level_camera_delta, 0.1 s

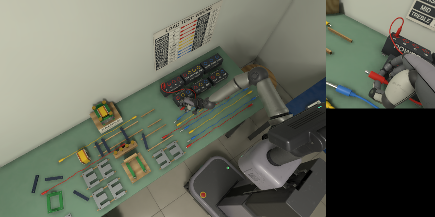R 131 1288 556, -41 88 -26, -57 -2 82, 1, tips 15 28 90, 16 47 92, 6 37 53, -8 36 47. Base. Camera 1329, 1 92 40, 100 -1 0

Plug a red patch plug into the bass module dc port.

R500494502506497497499t500504499i500496498m500500500r500500500 B500500500
